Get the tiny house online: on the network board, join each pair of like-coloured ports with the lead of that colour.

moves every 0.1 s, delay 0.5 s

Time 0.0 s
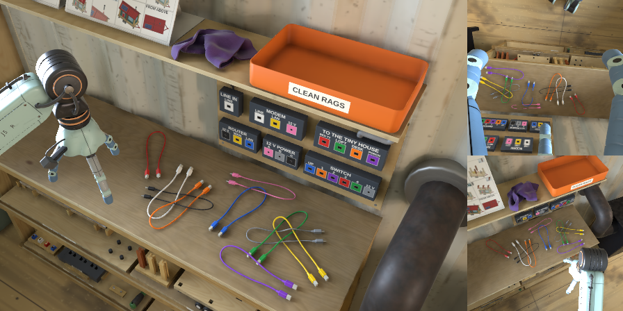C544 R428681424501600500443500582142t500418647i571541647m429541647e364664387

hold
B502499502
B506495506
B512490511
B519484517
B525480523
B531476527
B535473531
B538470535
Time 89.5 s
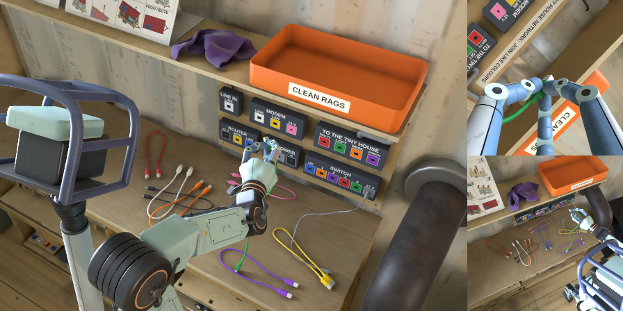C544 R527708473525502597475404508005t500487645i505502643m488506646e464663355

R532549510495514500500t499511494
R531549511495513498500t499511494
R531550512494513497500t498511494
R530552512494514496500t498512494i499499499
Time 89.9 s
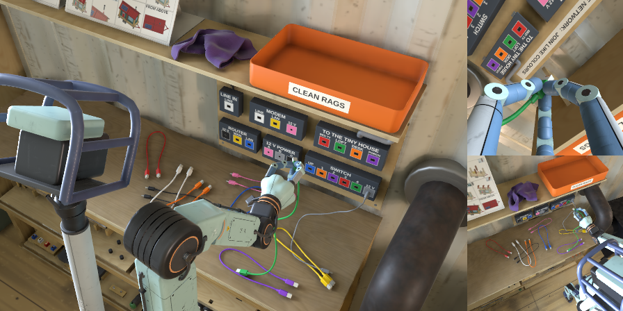C544 R545727473546506588484402515005t500487645i505503643m488506646e476662371

R528552512493513495500t498512494
R527552513493512494500t498511494
R528550514494512493500t498511494
R530545517496512492500t498512494
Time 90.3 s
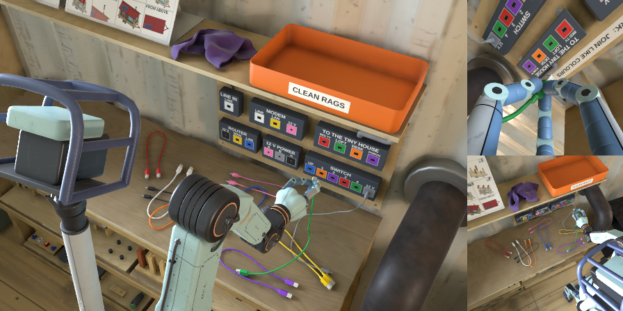C544 R560749477563512577489404525005t500487645i505502643m488506646e492668392

R532536521499511491500t498512494
R525523518501508493500t499511494
R512510509t499511494m514486489
R502501502t499511494
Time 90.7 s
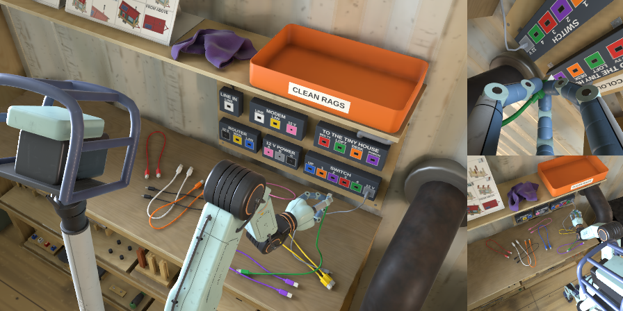C544 R573771482577514562488408536005t500487645i505503643m488506646e506683415

Rt499511494
Rt499511494i499499500
Rt499511494
Rt499511494
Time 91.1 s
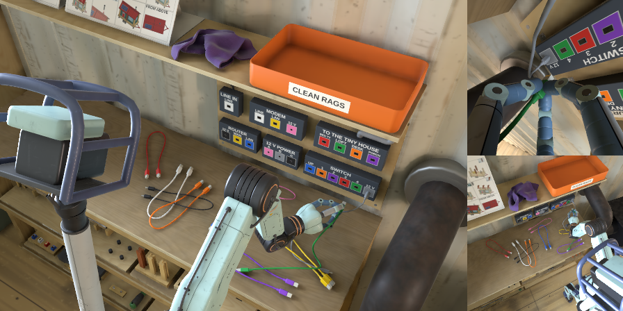C544 R586787489588506548483410541005t500488645i505503643m488507646e514703431

R500499501t499511494
Rt499511494
R500500501t499511494
Rt499511494
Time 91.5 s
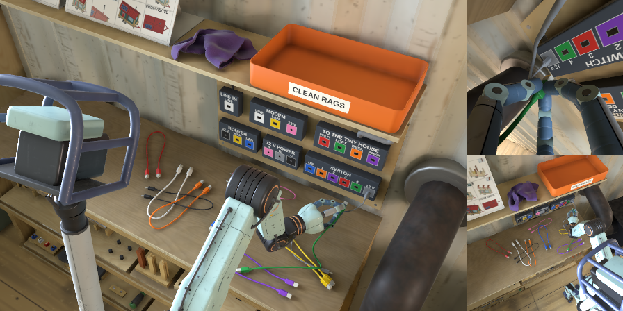C544 R587787490588505548483410541005t500488645i505503643m488507646e515704432

Rt499511494
R501500502t499511494
R509501512501502497500t499511494m514485489
R517502523503503496500t499511494
R517502525502502497500t499511494
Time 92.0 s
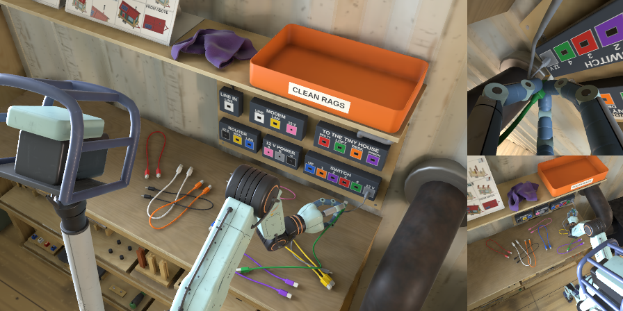C544 R587787490588505548483410541005t500488645i505503643m488507646e515704432

R511500520t499511494
R504499510i491495494m516491491
R501500503
hold
Rt500509496i494497496m514492492
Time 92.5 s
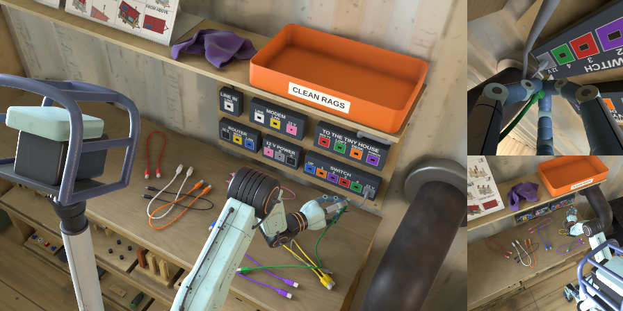C544 R591787495589501546481410539005t500487645i505503643m488506646e516708435

Rt500507497i496498498m511493494
hold
Rt500508497
R500500499
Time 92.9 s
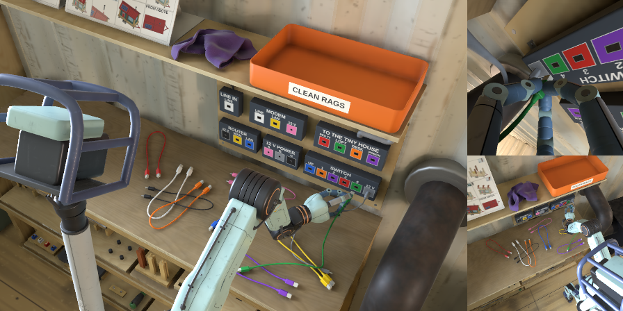C544 R594787501589500545480410539004t500488645i504502643m488507646e516711436

hold
Rm512492493
hold
hold
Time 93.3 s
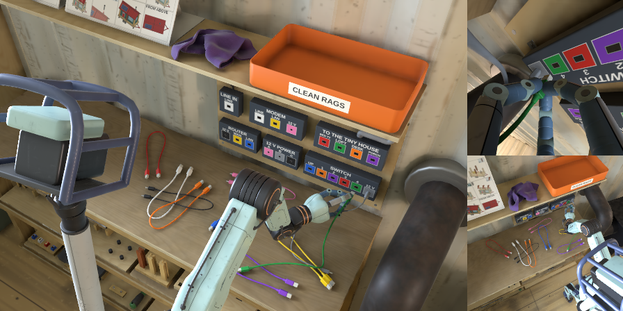C544 R594787501589500545480410539005t500487646i504502643m489508646e517711436

R505500509499497502500
R510501517499494504500i497498498m511492494
R509500513499495504500i496498498
R504500505t500508496i495497497m512492493
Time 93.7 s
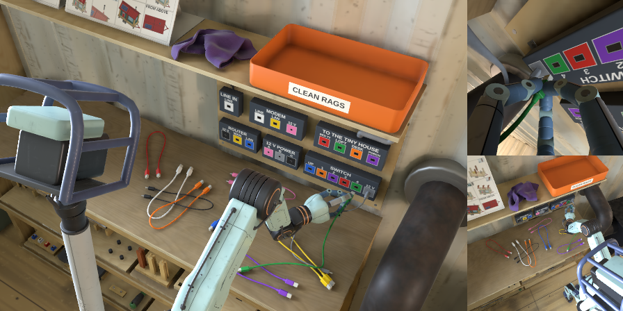C544 R594787500589500545480410539005t500488646i504503643m489508647e517711436

R502499502t500507497i497498498m511493494
R502499501m510493495
R502499501
R502499501i497498499
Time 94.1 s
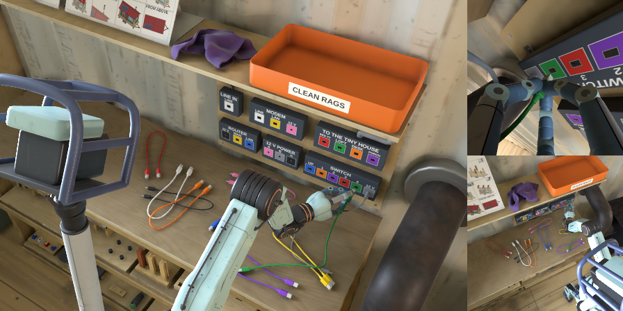C544 R596787504587503549481410539005t500488646i504503643m489508647e518711436

hold
R501500501
R501500501
R501500502
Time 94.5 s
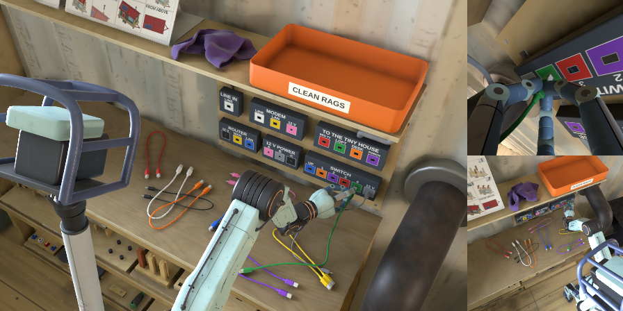C544 R597787506586505551482410539005t500488646i504503643m489508647e518711435

R501500502
R501500502
Rt500509496i495497497m512492493
Ri494497496m513491492
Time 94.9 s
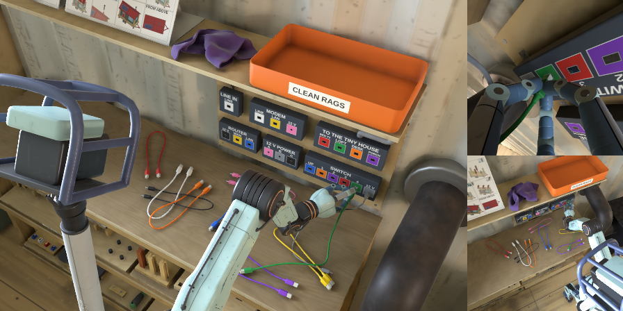C544 R598787506586505551482410539005t500488646i505503644m489508647e518711435

Rt500510495m514491492
hold
Rt500511495i492495495m515490491
R501501502t500512494i491495494m516489490
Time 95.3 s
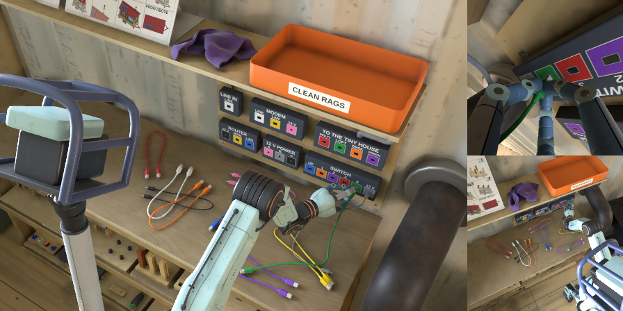C544 R598787507586505550482410539005t500488646i504502644m489508647e518711435

R500501502501499500500m517489490
hold
R501501502501499500500t500512494
R501500502i491495494
R501499502
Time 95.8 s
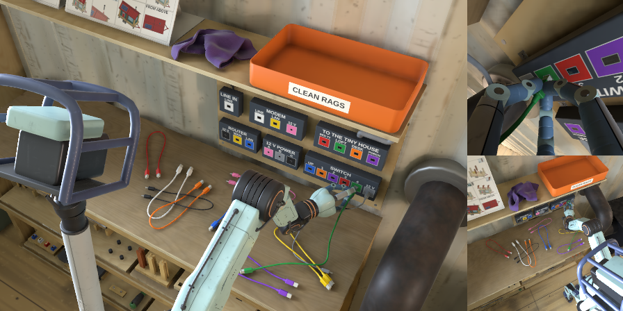C544 R598787507586505550482410539004t500488646i504502643m489508647e518711435

R502499502
R503499501
R503500501
R503501502
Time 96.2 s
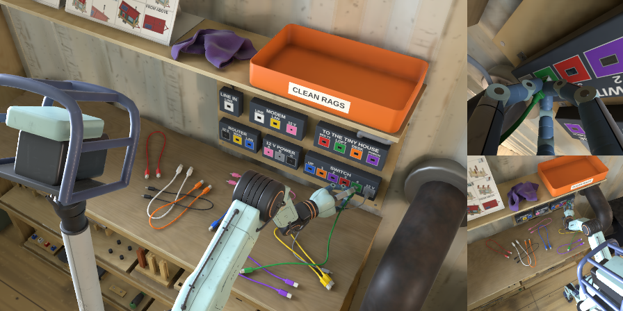C544 R598787507586504551482409538004t500488646i504502643m489508647e519712435

R502502503
hold
hold
R502500502
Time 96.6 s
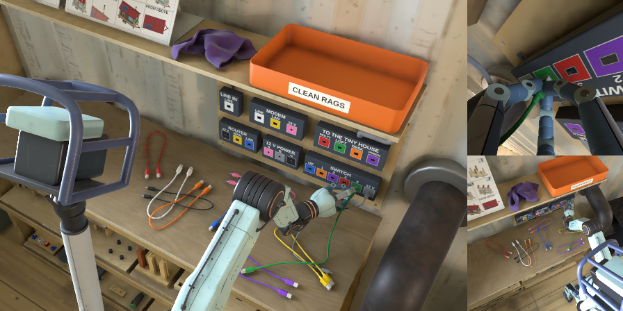C544 R598787507586504552482409538004t500488646i504502643m489508647e519712435

hold
hold
R502500502
Rt500513493i490494493m517488488
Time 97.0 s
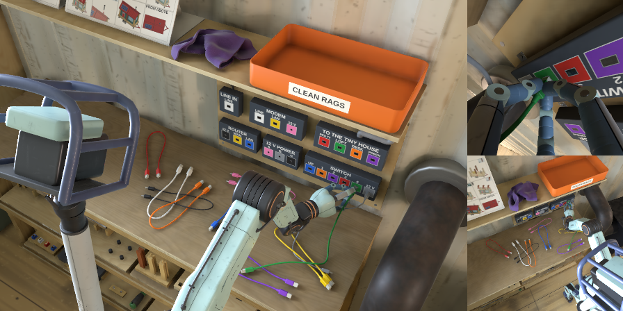C544 R598787507586504552481409538003t500488646i504502643m489508647e519712436

R503500504501500500500t500514493m518488488
R503500505501499500500
R504500506i489494493
R504500505
R504500505
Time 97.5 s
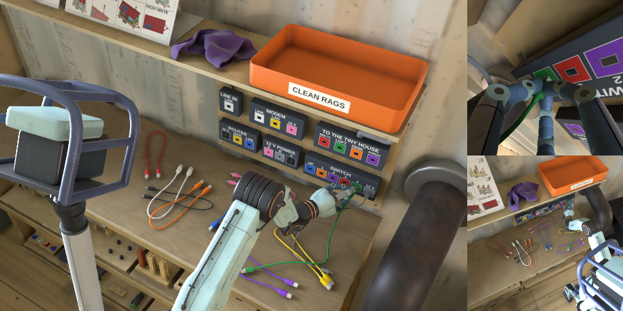C544 R598787507586504552482409538003t500488646i504502643m489508647e519712435

hold
hold
R502500503t500513493i491495494m517489489
R502500501t500506496i498499498m510493494
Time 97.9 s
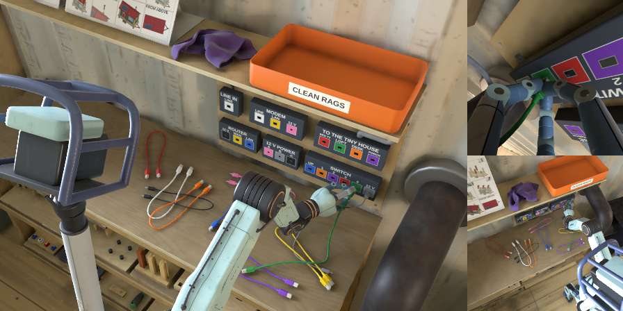C544 R598787508585504552481409537003t500488646i503502643m490508647e519713436

R501500501500500500500t500497499i508505502m499499498
R501500500500499500500t500493501i513508504m494501500
R501500497501493500500t500493501i514508504m493502500
R502501493501487500500t500494501i508505503m494502501
R502501489501483499500t500498500i503502501m497501501
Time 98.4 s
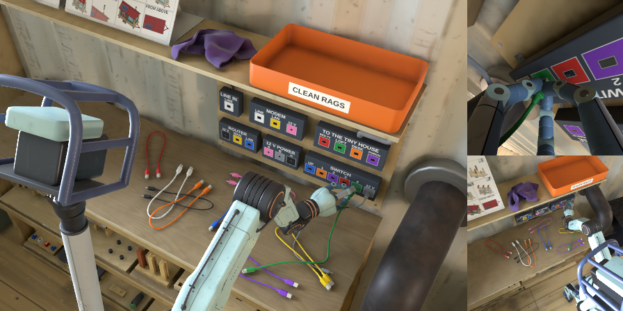C544 R598787508585504552481409537003t500488646i503502643m490508647e519713436

R501501488502482499500m499500500
R500502488502483499500t500501500m501500500
R500502490501484499500t500501500m501500500
R500501494501489500500t500501500
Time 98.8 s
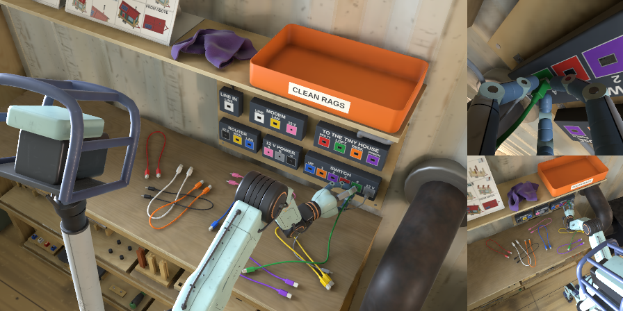C544 R598787508582503558479409535020t500481647i515509646m485509646e520712435

Rt500501500
hold
R500500500
Rt500506500i495497500m505497500
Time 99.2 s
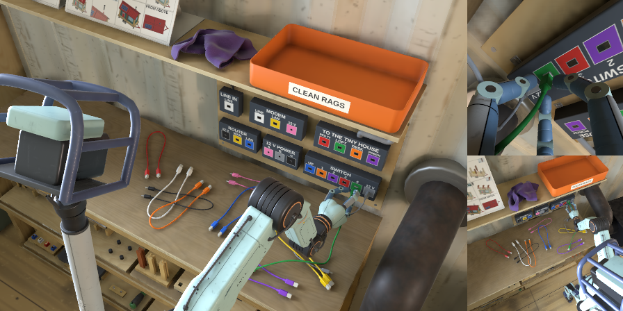C544 R598788503565501576470409527023t500480647i517510647m483510647e528711428

R501500499t500505500
Rt500505500i495497500m505497500
R501499500t500505500i495497500m505497500
Rt500505500i495497500m505497500
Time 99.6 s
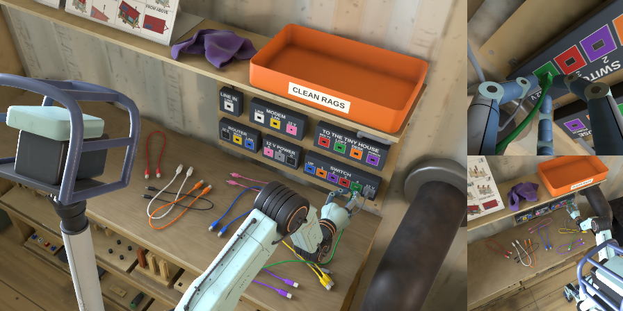C544 R598788502559500580468408524022t500481647i517510647m483510647e531711425

Rt500505500i495497500m505497500
Rt500501499i499500499m506497499
R501500501t500506497i492496496m507496496
R501500502t500508496i489494494m510494494
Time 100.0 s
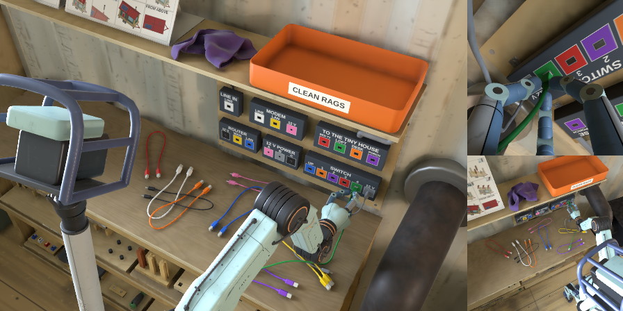C544 R598788502559500580468408524011t500487647i512507647m488507647e531711425

R501499503t500509496
R502499504t500509496i489494494m511494493
R503500506t500510496i488493494m512493493
R504501508t500510495i487493493m513493492
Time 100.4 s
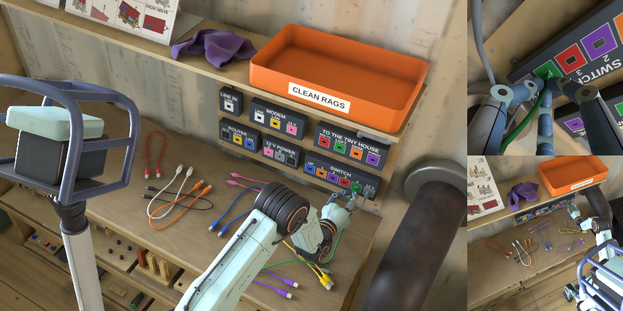C544 R598787502559500580468408524006t500489647i510506648m491505648e531711425

R506501509t500511494i486492492m514492491
R507501510t500512494m515492491
R508501512t500513494i485491491m517491490
R507500511t500514493i483490490m518490489
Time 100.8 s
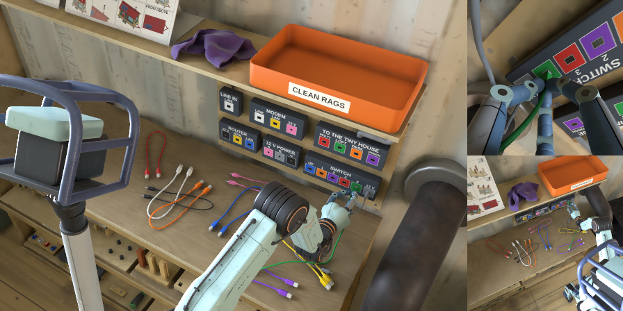C544 R598787502559500580468408524003t500490647i508505647m491505647e531711425

R509500513t500514492i483490489m519490488
R510500515t500515491i482490488m520489487
Rt500516491i481489487m521489486
Rt500517491i480489487m522489486
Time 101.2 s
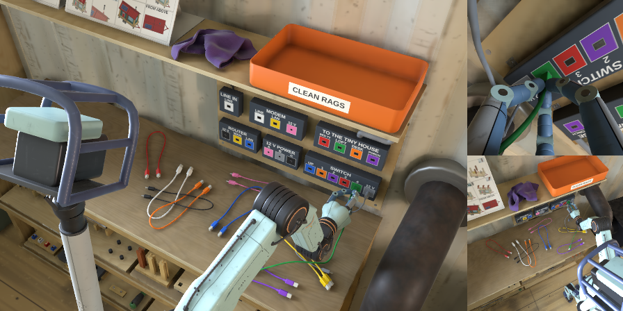C544 R599787503559500580468408524003t500491647i508505646m491505647e531711425

Rt500518490i479489486m523488485
Rt500519489i478488485m524488484
R509501513
R505500507t500512493i485492490m516492489
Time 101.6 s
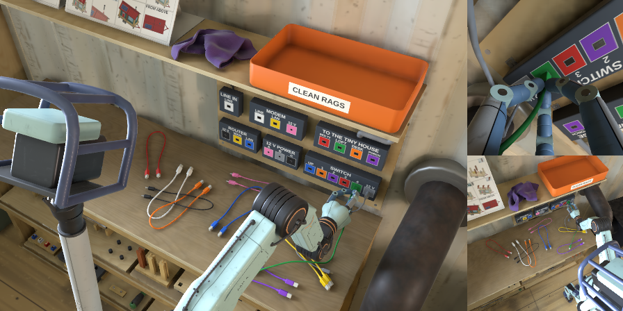C544 R599787504559500580468408524003t500490647i508504646m491504647e531712426

R501500501t500498497i500501497m502500496
R500500499t500489499i510507500m491506499
R498500497t500487500i512508501m489508500
R492498489t500488502i512507503m489507502
R486497483501501500500t500492501i506503501m495504501
R479498478502502500500
R474499477504504501500
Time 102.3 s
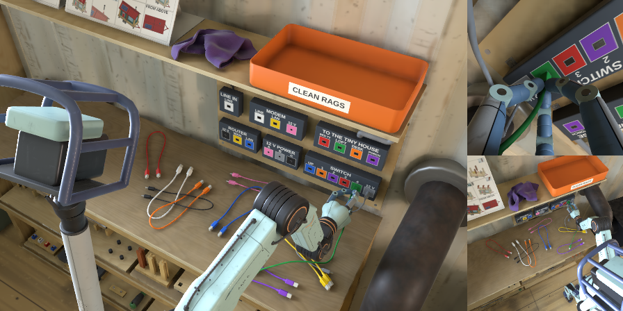C544 R599787504559500580468408524004t500489646i508504646m491504646e531711425

R476501481511511502500t500500501i499500500
R480503487516517502500t500503500m500499500
R484504492518519502500t500504500
R485503494519519502500
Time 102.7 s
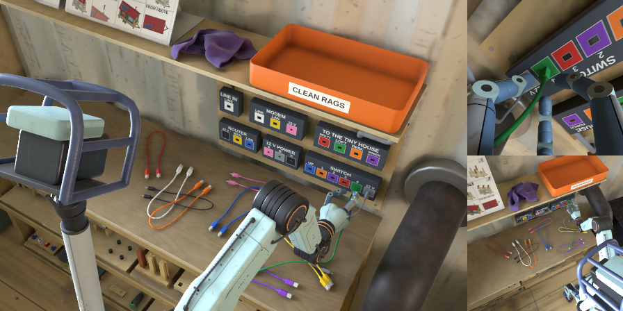C544 R595786499560500580468408523030t500476647i520511647m480511646e530709424

R486503494519520502500
R486504495519521502500
R487504497519520503500
R487504498519520503500
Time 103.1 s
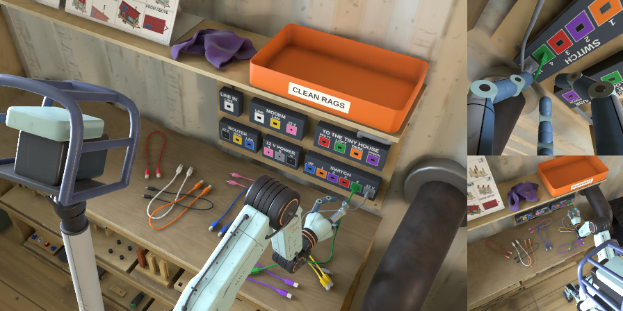C544 R586786491571491570474405514031t500474647i519511646m481512646e525709429

R488503497519520503500
R488503498519520503500
R488503499519520502500
R489504499518519502500
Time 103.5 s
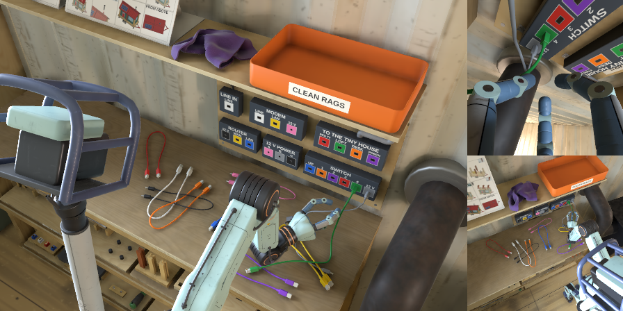C544 R580787487588478542479403494029t500477647i519511646m480511646e515718441

R490504498518519503500
R490503498519520503500
R490503499519519503500
R490504499518519503500
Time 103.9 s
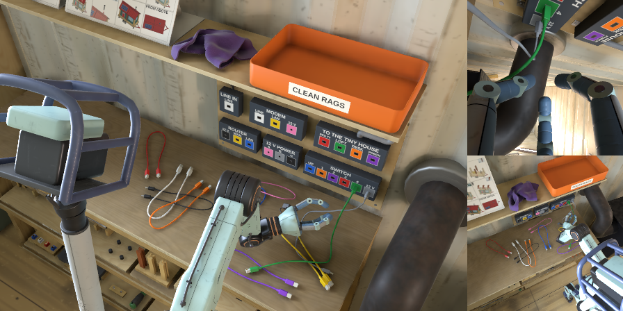C544 R575788485597475508478406472028t500478647i519511646m481511646e505724448

R490504499518519503500
R491503499518519503500
R491503499518519503500
R491503499518519503500
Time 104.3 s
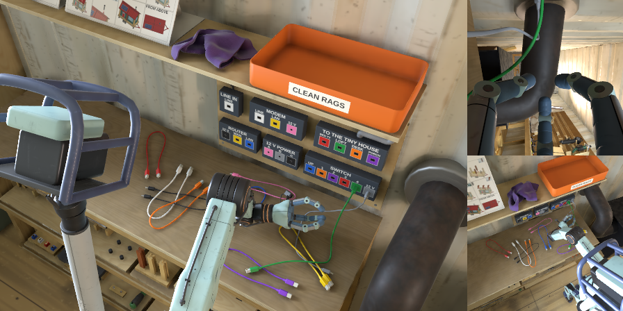C544 R571790483595482473471416454028t500478647i519511646m481511646e500731452

R491503499519520503500
R491503498519519502500
R491504498518519502500
R490504498518519503500
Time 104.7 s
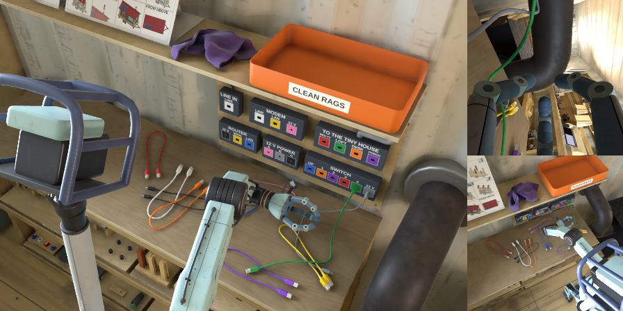C544 R566792482583498444460429442028t500478647i519511646m481511646e499736454

R490505498518519503500
R490504498518519503500
R489506497518519503500
R488507497519520503500
